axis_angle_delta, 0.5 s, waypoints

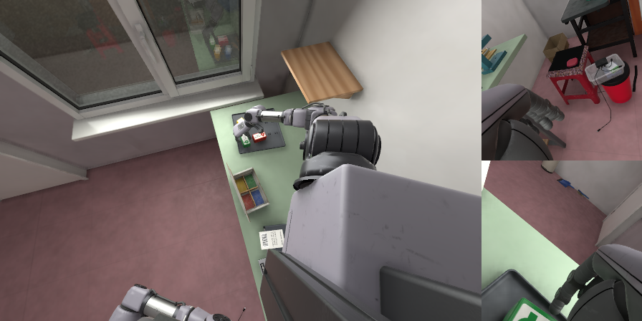R 303 -518 42, -3 -2 -100, 82 56 -4, 44, tips 24 -10 124, 21 59 125, 5 40 64, -11 40 66, -27 37 59. L 383 390 70, 8 4 -100, 92 -39 6, 96, tips 15 12 123, 26 -105 124, 5 -106 125, -16 -106 122, -40 -102 103. Base. Head -74 69. Camera 175 -54 924, 10 -35 -93, -96 -27 0

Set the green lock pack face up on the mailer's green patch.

right position: 0.0 0.0 0.0; gripper: 2.3; thumb: 0.0 0.6 0.0; index: -0.2 -1.9 -0.9; middle: 0.0 0.0 0.0; ring: 0.0 0.0 0.0; little: 0.0 0.0 0.0
left position: 0.0 0.0 0.0
base: 0.0 0.0 0.0
